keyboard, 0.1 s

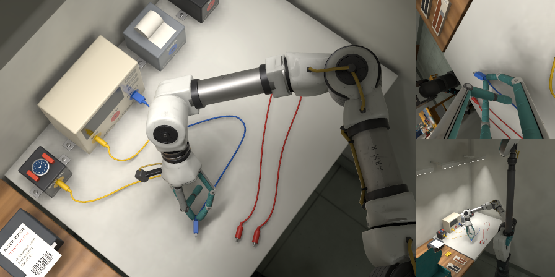R -31 1380 224, 17 85 -50, 30 43 85, 34, tips 0 54 154, 7 3 200, -7 4 200. Base. Camera 2263, 0 96 28, 100 0 0

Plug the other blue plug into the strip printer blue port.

-
